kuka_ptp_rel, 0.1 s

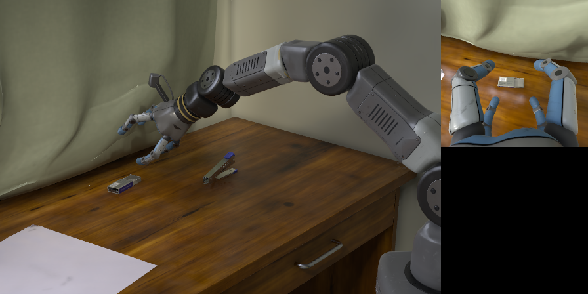R joints 42 47 68 40 16 90, 540 -412 108, 70 -39 -60, -71 -39 -58, 86, tips 0 -50 124, 50 0 123, 0 50 123, -50 0 123. Torso joints 47. Camera 437 1030 631, -4 -94 -35, -100 4 -1

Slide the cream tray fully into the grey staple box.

PTP_REL {A1 -0.38, A2 2.48, A3 -3.62, A4 -4.17, A5 0.71, A6 5.37}
GRIP(86.3)
